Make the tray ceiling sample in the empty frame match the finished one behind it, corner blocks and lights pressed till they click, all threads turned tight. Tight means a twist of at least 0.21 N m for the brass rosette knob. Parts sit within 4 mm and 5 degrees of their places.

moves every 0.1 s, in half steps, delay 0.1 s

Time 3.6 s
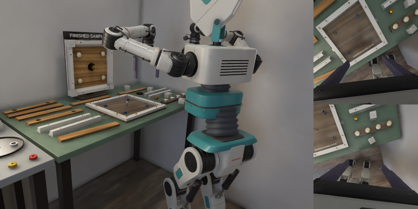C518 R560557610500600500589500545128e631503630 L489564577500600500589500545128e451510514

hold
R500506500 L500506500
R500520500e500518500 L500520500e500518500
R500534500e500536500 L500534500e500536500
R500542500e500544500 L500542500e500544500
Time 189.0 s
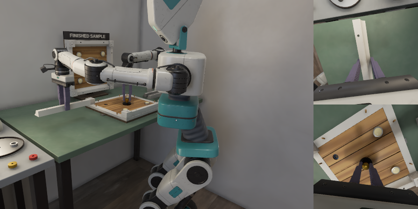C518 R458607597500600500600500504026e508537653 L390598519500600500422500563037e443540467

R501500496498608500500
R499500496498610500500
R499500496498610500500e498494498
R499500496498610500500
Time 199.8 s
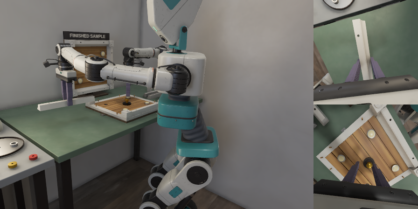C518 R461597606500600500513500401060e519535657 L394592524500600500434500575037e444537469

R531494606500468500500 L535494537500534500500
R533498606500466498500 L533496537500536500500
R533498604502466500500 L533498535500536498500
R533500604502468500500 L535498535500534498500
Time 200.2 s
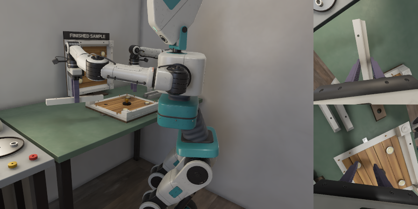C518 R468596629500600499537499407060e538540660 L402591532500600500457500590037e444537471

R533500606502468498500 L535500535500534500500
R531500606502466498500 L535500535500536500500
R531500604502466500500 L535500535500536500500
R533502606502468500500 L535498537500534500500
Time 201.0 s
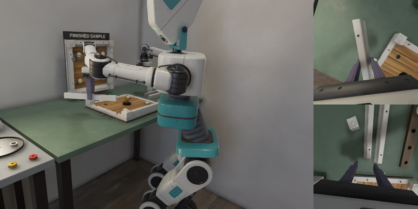C518 R483596675500600499577500436060e555544659 L417591548500600500510500600037e445537480

R531506606502468500500 L535500535500534500500
R529510605502468500500 L535502537500536498500
R527516603502466500500 L533504537500536498500
R525526593502470500500 L533510535500534500500
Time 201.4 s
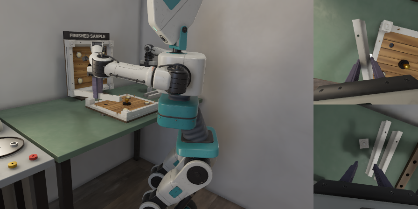C518 R490598698500600498590500456060e552543659 L425591556500600500536500593037e447537486

R519536576504476501500 L535516535502534500500
R513536550504484499500 L532528533502532500500
R505526523 L525542526500526500500
R497514506502498500500 L516540516500516500500
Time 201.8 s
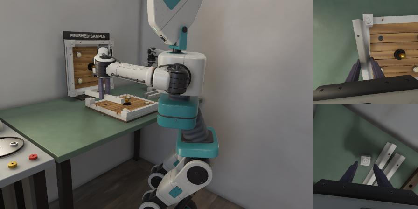C518 R494605712500600499596500471060e547543660 L432596564500600500558500581037e448540491

R498506502 L507528507
L502516502500502500500
hold
hold
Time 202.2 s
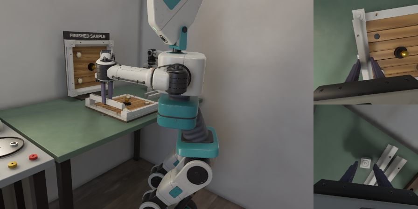C518 R494606712500600499596500471060e547543660 L433602565500600500562500578037e448542492

hold
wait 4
R498524500 L500508500
R498548500502498500500 L502518500
R498550500 L502528500
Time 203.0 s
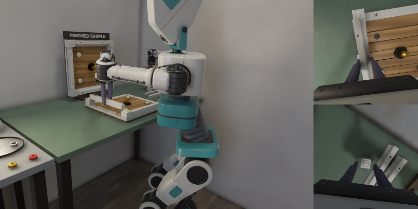C518 R494612712500600500596500472060e548544660 L434604565500600500562500578037e448543492

R500536500500500500500 L500532500
R500522500 L500530500
R500510500 L500526500
R500504500 L500518498
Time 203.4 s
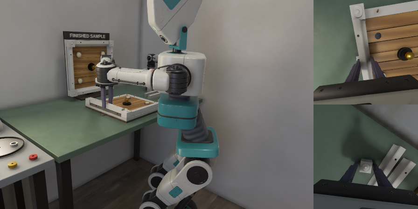C518 R494617712500600500596500472060e547544660 L434610565500600500562500578037e448546491

L500512500
R500500500 L500508500
hold
hold
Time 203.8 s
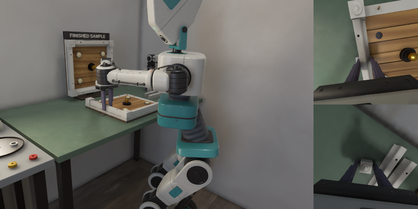C518 R494617712500600500596500472060e547544660 L434612565500600500562500578037e448547491

hold
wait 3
R500500500500500500473 L500500500500502500510
L500500500500502500508
hold
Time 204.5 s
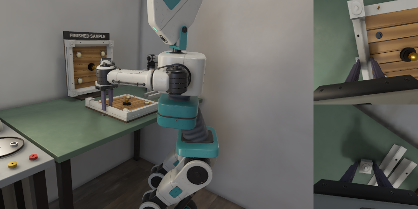C518 R494617712500600500596500472058e547544660 L434612565500600500563500578041e448547491

hold
hold
hold
R500492500 L500494500
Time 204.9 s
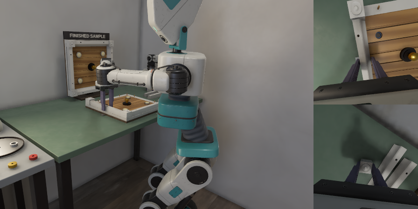C518 R494617712500600500596500472041e547544660 L434612565500600500563500578045e448547491

R500480500 L500482500
R500462498 L500464500
R499442496 L500446498
R485434480500504500500 L497440481
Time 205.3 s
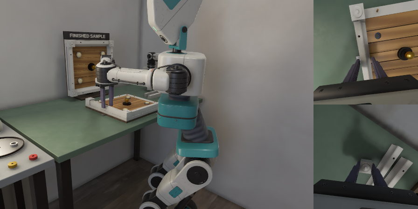C518 R493609712500600500596500472041e548544660 L434605565500600500563500578045e448543491

R465444450500510500500 L489446452
R452460430500512498500 L484462427500502500500
R447474423498514500500 L482480415
R443486419498516500500 L483494413498504498500
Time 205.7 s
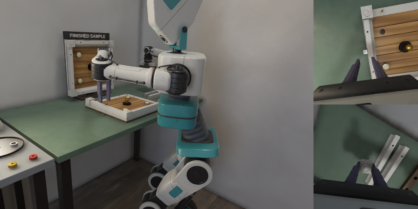C518 R484600699500600501593500463041e548543660 L431596551499600501564500577045e444540477

R441494419498516500500 L483500413498504498500
R441498419498514500500 L484506417500502500500
R443498417498514502500 L486510429500502500500
R441500417498516502500 L489510450
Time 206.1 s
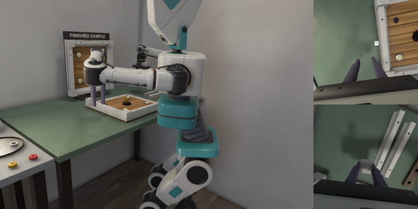C518 R471599680500600500588500453041e543543660 L427597533500600501566500576045e443541460

R441502419498516500500 L494510473
R441506421498516500500 L497510490
R443510419500516502500
R448518426500514502500
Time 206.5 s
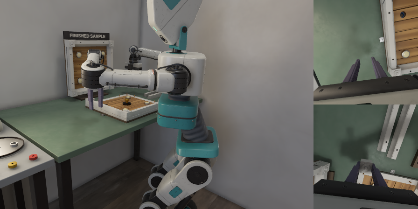C518 R458600663500600500582500442041e533543660 L426599530500600501566500575045e443542457

R458526441500510500500
R471528461498506500500
R488522482
R497512495500502502500
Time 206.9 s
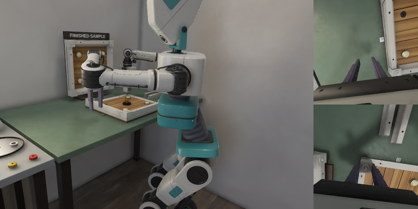C518 R452605653500600500579500438041e526544659 L426599530500600500566500575045e443542457

hold
hold
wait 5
R500506500
R500512502
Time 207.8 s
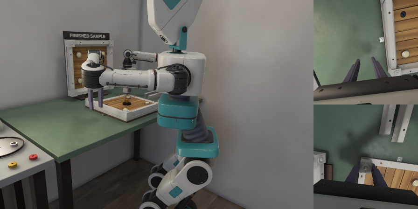C518 R452606653500600500578500438041e527545659 L426599530500600500566500575045e443542457

R500518502
R500520500
R500526500
R500528500
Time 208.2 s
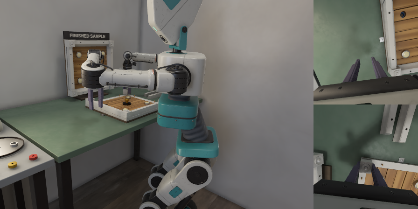C518 R452610654500600500578500438041e527546659 L426599530500600500566500575045e443542457

R500524500
R500524500
R500526500
hold
hold
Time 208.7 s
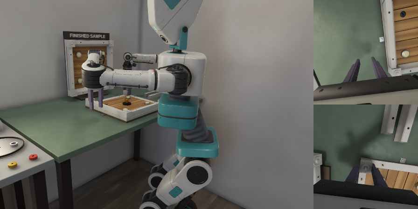C518 R452611654499600500578501438041e527546659 L427599529500600501566500575045e443542457

R500514500
R500506500
R500500500
R500496500
hold
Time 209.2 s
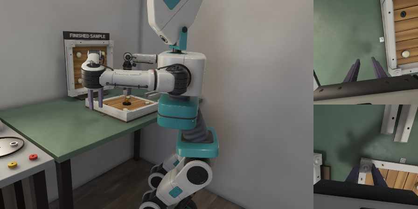C518 R452611654500600500578500438041e527546659 L426599530500600500566500575045e443542457

hold
hold
R500498500
R500502500498500498512
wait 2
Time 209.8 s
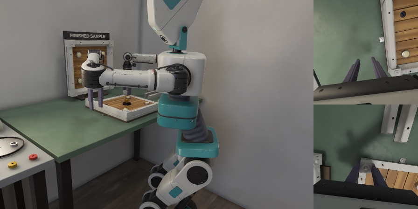C518 R452611654500600500578500438043e527546659 L426599530500600500566500575045e443542457

hold
R500500498500500500492
R500488498
R502472502
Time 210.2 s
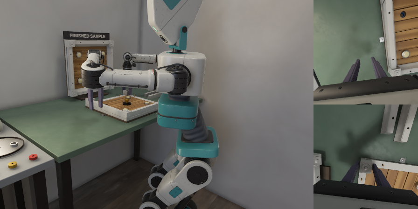C518 R452610653500600500578500438047e527546659 L426599530500600500566500575045e443542457

R507450507
R520438515
R545452537
R572476559500498500500
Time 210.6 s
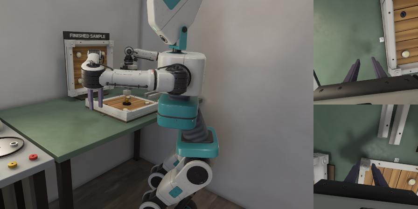C518 R457599658500600500578500438045e531544660 L426599530500600500566500575045e443542457

R585492569
R585496571
R585498571500498498500
R585502571
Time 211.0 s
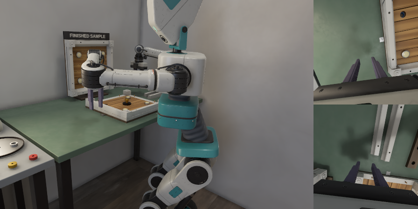C518 R475598673499600500579500439045e548543660 L426599530500600500566500575045e443542457

R585504571
R585506571
R585514569e552502487
R581524566500498500500e546504489
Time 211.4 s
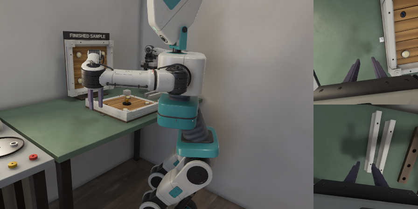C518 R494599689500600500579500439045e561542657 L426599530500600500566500575045e443543457

R565534554e536502489
R547542539e521502495
R525536522e511502496
R509524509
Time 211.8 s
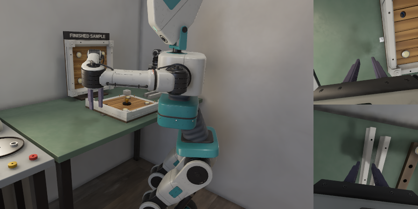C518 R505607698499600499580500440045e567543655 L426599530500600500566500575045e443542457

hold
hold
hold
hold
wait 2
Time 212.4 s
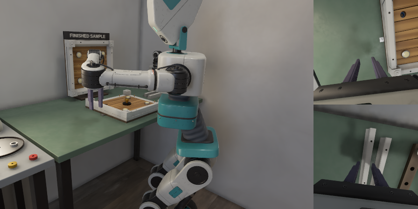C518 R505609698500600500580500440045e567543655 L426599530500600500566500575045e443542457

hold
R498524500
R498546500
R500548500
R500536498
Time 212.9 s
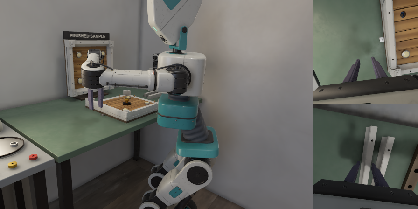C518 R505616698500600500580500440045e567543656 L426599530500600500566500575045e443542457

R500522498
R500510500
hold
R500502500
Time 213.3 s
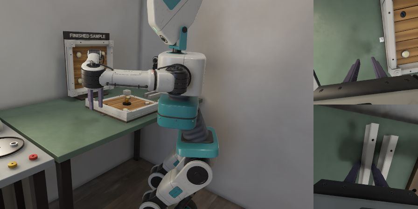C518 R505619698500600500580500440045e566543656 L426599530500600500566500575045e443542457

R500500500502500500484
R500500500
hold
hold
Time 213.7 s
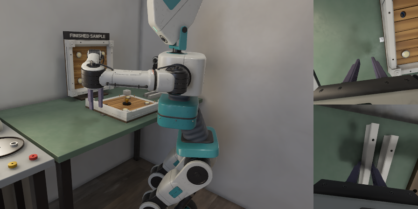C518 R505619698500600500580501440037e567543655 L426599530500600500566500575045e443542457

R500498500
R500488500
R500470500500500500490
R498446500
R497428495498504498500
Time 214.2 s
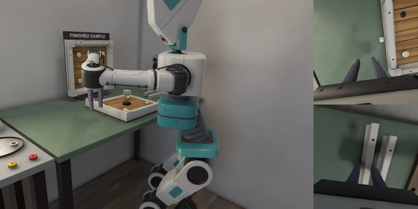C518 R505615698500600500580501440037e567542655 L426599530500600500566500575045e443542457

R486426486498518498500
R475438476500530500500
R470458471500534500500
R468476469500536500500
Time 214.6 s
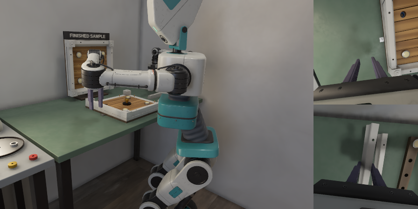C518 R501600694500600500569500428037e565542656 L426599530500600500566500575045e443542457

R468488469500536500500
R468492469498536500500
R470496469498536500500
R470500469500536500500
